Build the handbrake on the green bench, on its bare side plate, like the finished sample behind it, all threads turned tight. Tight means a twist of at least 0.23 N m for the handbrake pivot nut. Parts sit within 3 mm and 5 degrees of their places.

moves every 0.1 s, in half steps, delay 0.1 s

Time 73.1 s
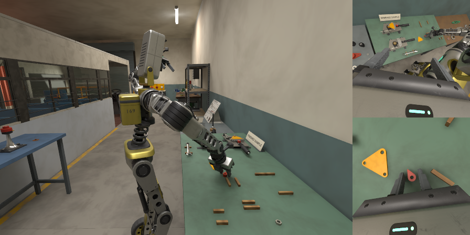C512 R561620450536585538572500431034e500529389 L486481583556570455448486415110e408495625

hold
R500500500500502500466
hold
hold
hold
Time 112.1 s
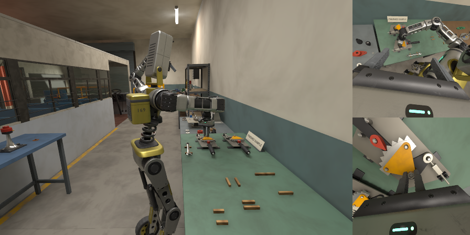C512 R555609567500600500415500552016e558537497 L491481591559570460456486411110e410495626

R500500500500548500500
R500500500500592500500
R500500500500610500500
R500500500500614500500
R500500500500614500500
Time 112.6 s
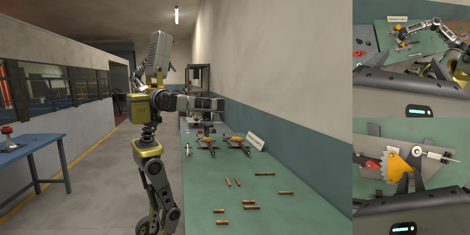C512 R555609567500600500466500594016e558537497 L491481591559570460456486411110e410495626

R500500500500614500500
R500500500500616500500
R500500500500616500500
R500500500500614500500
R500500500500614500500
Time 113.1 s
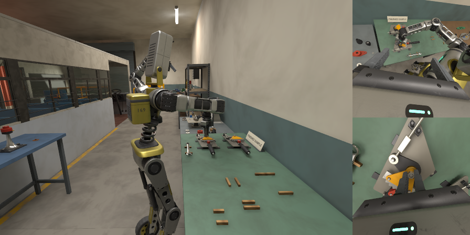C512 R555609567500600500568500573016e558539497 L491481591559570460456486411110e410495626

R500500500500614500500
R500500500500614500500e500500500
R500500500500614500500
R500500500500616500500
R500500500500616500500
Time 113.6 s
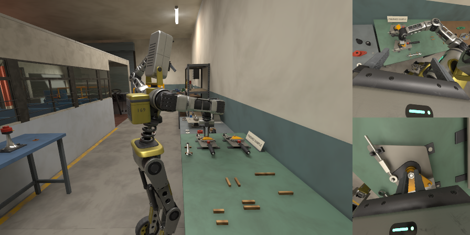C512 R555609567500600500597500474016e558539496 L491481591559570460456486411110e410495626

R500500500500614500500
R500500500500614500500
R500500500500614500500
R500500500500614500500
R500500500500614500500
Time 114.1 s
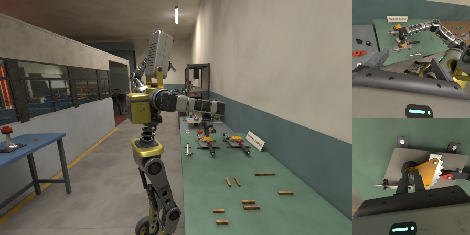C512 R555609567500600500522500402016e558541496 L491481591559570460456486411110e410495626

R500500500498616501500
R500500500498616501500
R500500500500614500500
R500500500500606500500
R500500500498566501500
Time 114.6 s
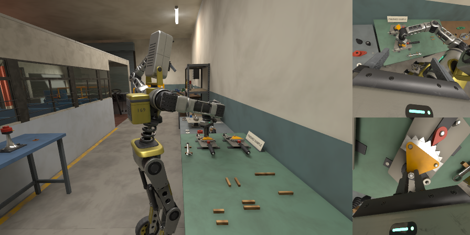C512 R555609567500600500424500435016e557544495 L491481591559570460456486411110e410495626

R500500500500524500500
R500500500500504500500
hold
R500500500500500500511
hold
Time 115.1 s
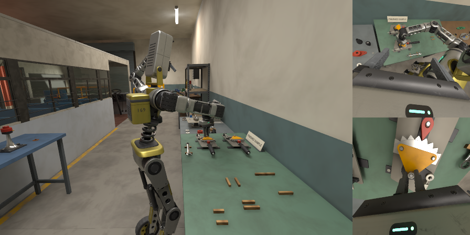C512 R555609567500600500413500451017e557545495 L491481591559570460456486411110e410495626

hold
hold
R500500500500490500500
R500500500500450500500
R500500500500408500500
R500500500500390500500
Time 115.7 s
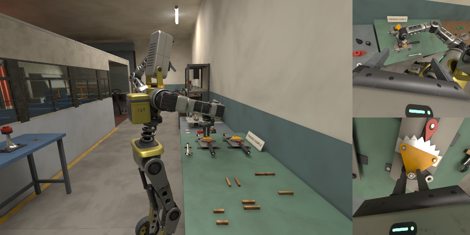C512 R555609567500600500422500438027e557544495 L491481591559570460456486411110e410495626

R500498500500386500500
R500498500500386500500
R500500500500386500500
R500502500500384500500
R500500500500384500500
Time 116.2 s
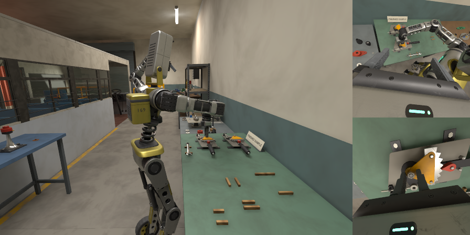C512 R555609567500600500517500401027e557542496 L491481591559570460456486411110e410495626

R500500500500386500500
R500500500501386502500
R500500500501386502500
R500500500500386500500
R500500500500384500500
